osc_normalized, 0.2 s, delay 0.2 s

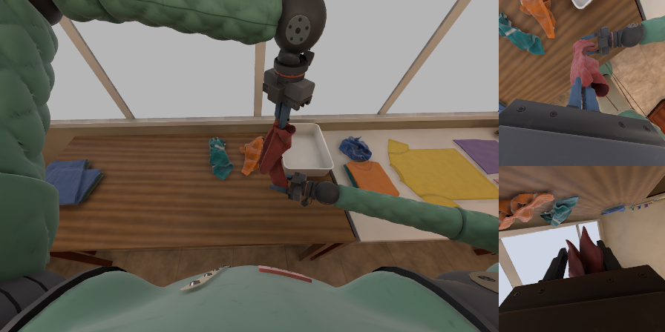R 525 -114 178, 41 88 -24, -91 42 0, 55. L 507 -88 507, 0 0 -100, -78 -63 0, 4. Base. Head 0 52. Camera 137 -4 793, 61 0 -79, 0 -100 0

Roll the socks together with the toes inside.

[0.000, 0.000, 0.000, 0.000, 0.000, 0.000, 0.49, 0.000, 0.000, 0.000, 0.000, 0.000, 0.000, 0.96, 0.000, 0.000, 0.000, 0.000, 0.000]
